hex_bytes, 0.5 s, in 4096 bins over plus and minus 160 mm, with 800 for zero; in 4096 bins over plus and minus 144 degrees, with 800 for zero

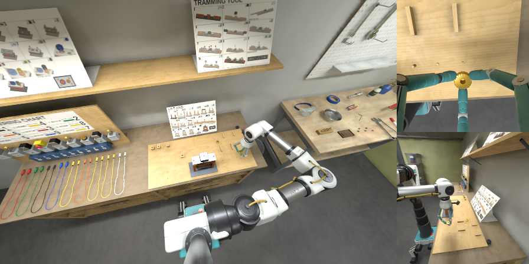R 320 948 422, 0 100 1, 93 0 -37, 22, tips 0 -17 198, 15 9 199, -15 8 199. Base. Camera 1077, -1 84 54, 100 1 0

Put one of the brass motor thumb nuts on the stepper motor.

5FF4AA5E97FE7FF5BEF5C8008008008027FC7F380A7F47F3800800800
